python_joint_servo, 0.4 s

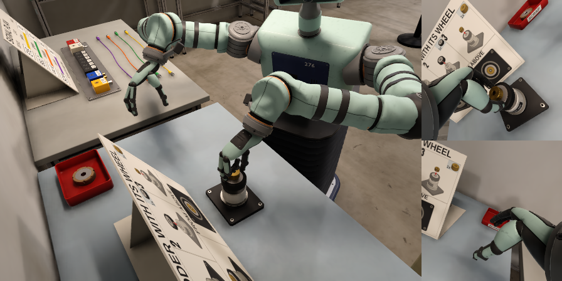R joints 95 80 -47 112 102 -101 123, 599 -234 177, 21 35 -91, 87 -50 1, 70, tips 13 -2 105, 18 81 106, 4 81 106. L joints 108 49 -65 92 97 -89 75, 629 36 103, 0 0 -100, -93 36 0, 22, tips 13 -16 105, 13 -63 106, 6 -36 61. Torso joints 118. Base. Camera 1042 286 619, -61 -45 -65, -55 83 -6
right.servo_j([1.660, 1.402, -0.819, 1.952, 1.782, -1.767, 2.152])
right.gripper.move(0.070)
right.move_thumb(0.013, -0.002, 0.105)
right.move_index(0.018, 0.081, 0.106)
right.move_middle(0.004, 0.081, 0.106)
left.servo_j([1.884, 0.847, -1.142, 1.599, 1.697, -1.551, 1.304])
left.gripper.move(0.022)
left.move_thumb(0.013, -0.016, 0.105)
left.move_index(0.013, -0.063, 0.106)
left.move_middle(0.006, -0.036, 0.061)
torso.move(0.118)
base.move(0.000, 0.000, 0.000)

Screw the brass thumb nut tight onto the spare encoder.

left.servo_j([2.128, 0.690, -1.439, 1.476, 1.888, -1.953, 2.293])
left.move_thumb(0.013, -0.015, 0.105)
left.move_middle(0.006, -0.036, 0.062)
